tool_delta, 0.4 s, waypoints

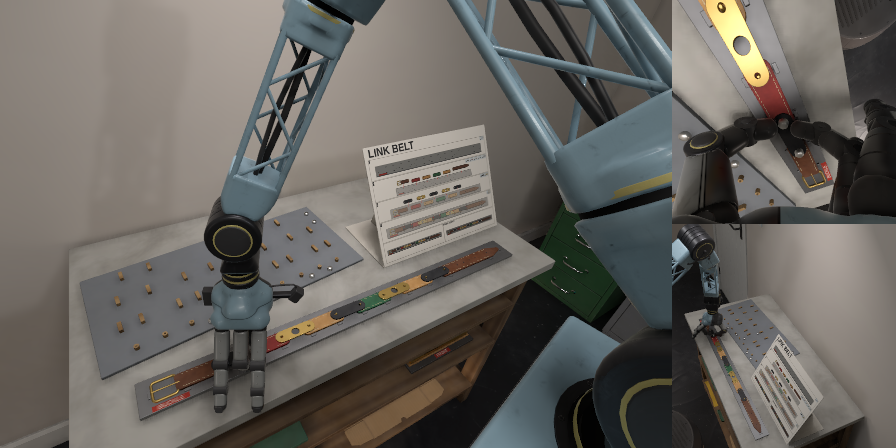R -130 610 418, 0 100 -8, 6 -8 -100, 15, tips 0 -20 157, 30 109 169, 0 18 159, -30 107 171. Camera 633, 3 59 81, 100 -6 0

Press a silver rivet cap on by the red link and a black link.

R500500494500500500502t500499501i500515490m500500500r500513490
